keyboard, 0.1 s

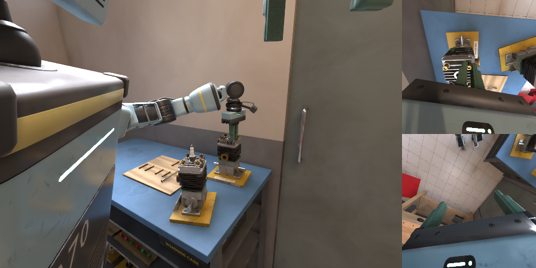R 95 -45 195, 0 100 0, -14 0 99, 110. L 132 276 818, -1 100 0, -70 0 -71, 9. Base. Camera 489, -1 30 96, 100 4 0

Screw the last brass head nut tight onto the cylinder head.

L> e10 x9
